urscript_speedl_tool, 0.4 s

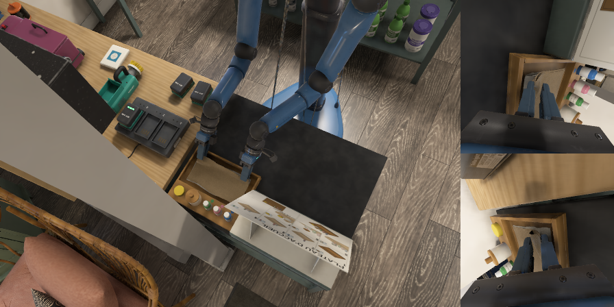R -326 1385 587, -33 74 -59, 38 67 64, 18. L -137 1386 478, -33 74 -58, -37 -67 -64, 14. Base. Camera 2278, -13 91 39, 99 14 0

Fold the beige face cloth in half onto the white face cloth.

speedl(in_tool([0.000, -0.002, -0.012, 0.00, 0.00, 0.00]), a=5) # right
rq_move(205) # right
speedl(in_tool([0.001, 0.002, -0.012, 0.00, 0.00, 0.00]), a=5) # left
rq_move(207) # left
set_base([0.000, 0.000, 0.000])
